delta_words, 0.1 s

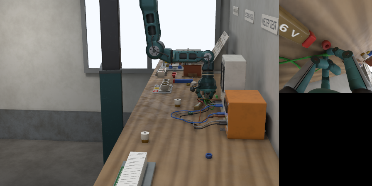R 337 536 1868, 2 88 47, 4 -47 88, 20, tips 0 29 106, 11 6 149, -11 6 150. Base. Camera 1398, 0 25 97, 100 2 0

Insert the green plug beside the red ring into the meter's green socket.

R up 6 close 15t500500500i482489487m519489487 B500500500
